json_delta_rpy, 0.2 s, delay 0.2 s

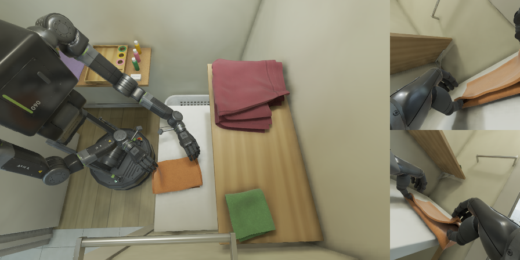R 444 -22 49, 75 -21 -63, 59 -24 78, 34, tips 15 22 124, 21 70 124, 4 71 125, -13 71 122, -27 74 109. L 601 91 49, 60 -50 -63, -48 41 -78, 34, tips 15 -22 124, 21 -71 125, 4 -71 125, -13 -72 122, -28 -73 109. Base. Camera 692 -132 987, -13 37 -92, 92 38 3

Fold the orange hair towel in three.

{"right": {"grip": 0.36, "index": {"index_x": 0.2, "index_y": 0.5, "index_z": 1.3}}}
